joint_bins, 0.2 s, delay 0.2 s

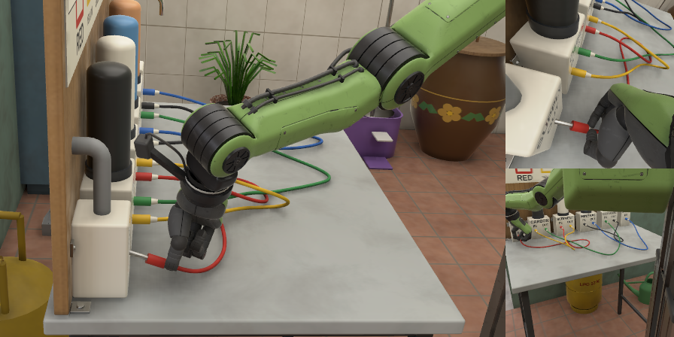R joints 45 27 35 -90 143, 550 -505 801, 40 -7 -92, -87 -34 -35, 0, tips 14 37 107, 19 53 109, 6 45 63, -10 43 55. Torso joints 718. Base. Camera 1209 -80 1317, -82 -39 -41, -47 88 9

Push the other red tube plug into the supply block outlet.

126 128 136 124 127 1 128 128 127 128 128 128 128 128 128 128 128 128 128 128 128 128
